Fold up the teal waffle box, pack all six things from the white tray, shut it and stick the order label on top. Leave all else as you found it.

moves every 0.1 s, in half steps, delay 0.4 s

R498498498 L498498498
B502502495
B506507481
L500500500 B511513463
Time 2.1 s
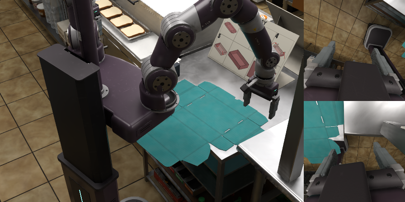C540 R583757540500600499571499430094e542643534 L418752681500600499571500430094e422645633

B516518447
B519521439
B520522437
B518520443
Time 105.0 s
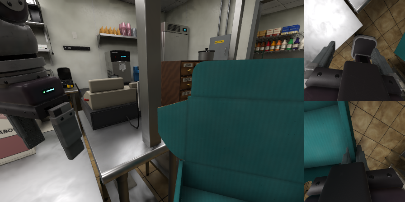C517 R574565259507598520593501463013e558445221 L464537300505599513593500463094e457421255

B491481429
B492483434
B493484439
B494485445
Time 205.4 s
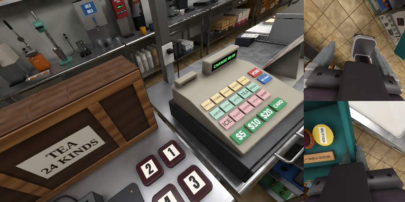C542 R866614385480598507533500594013e901494370 L829587274487599505534500594094e876473267

B532513532
B538516539
B545519545
B550522550
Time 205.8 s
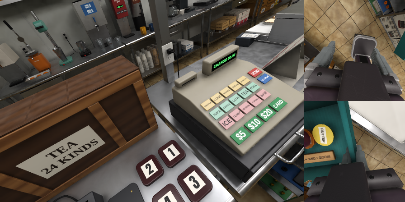C542 R855614382479598505529501596013e891494368 L823586270486599504529500596094e871473264

B555524555
B559526560
B562528563
B564529565
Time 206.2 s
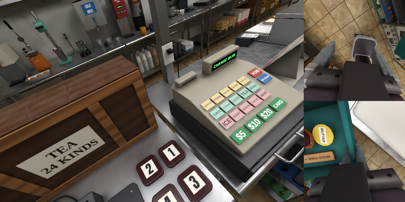C542 R826614370479598503517501599013e863494360 L809586254486599502517500599094e856473254

B566530567
B567530569
B566530568
B565530567
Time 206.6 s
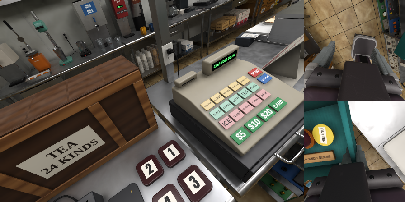C542 R787615346479598499498501600013e826494343 L791587229486599500499500600094e838473238

B564529565
B561528562
B557526558
B553523554
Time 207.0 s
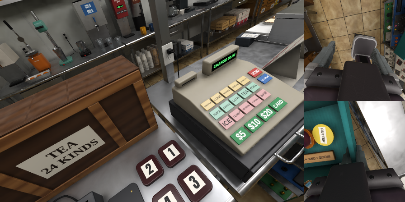C542 R755615316480598496481501598013e798494324 L779587202487599497481500598094e826473222

B549521549
B543518543
B536515537
B530512530
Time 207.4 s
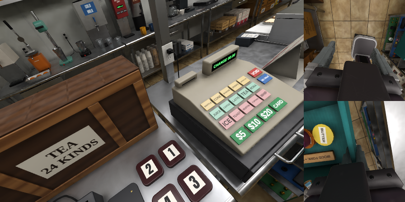C542 R725615276481598492462500592013e763494289 L772587169487599495462500593094e813473195

B523510523
B515506515
B507503507
B504501502
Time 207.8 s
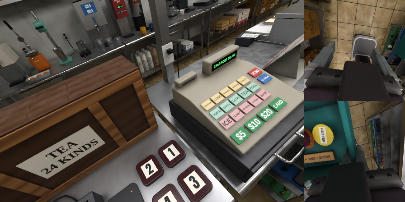C542 R712615252482598490452500588013e748494268 L771587150488599494452500588094e809473181

B505500500
B509499500
B515499500
B521499500
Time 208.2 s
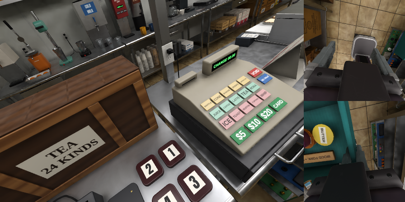C542 R710614245482598489449500586013e745494262 L771587145488599493450500586094e808473177

B525499499
B529499499
B534499500
B539499500
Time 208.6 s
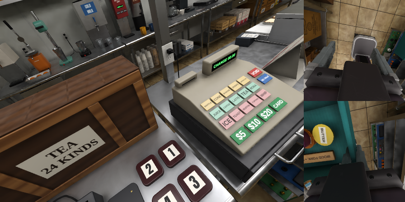C542 R705614243482598489449501586013e739494260 L766587143488599493450500586094e802473174

B543499500
B547499500
B551498500
B555498500
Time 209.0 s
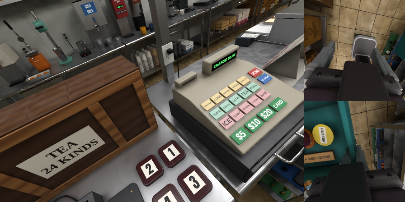C542 R694614237482598489449500586013e731494255 L755587137488599493450500586094e793473170

B558498500
B561498499
B563498499
B566498500
